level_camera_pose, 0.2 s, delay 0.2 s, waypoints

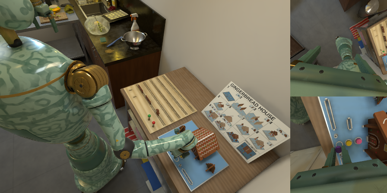R 216 865 287, -1 100 0, 88 1 47, 19. L -533 422 826, 0 100 0, 96 0 -29, 110. Base. Camera 942, 3 77 64, 100 -3 0
R554716322499600500588501547019 L367605457500600500596500471110 B500500500

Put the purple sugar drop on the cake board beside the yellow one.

R555724320500600500588500547017 L367606457
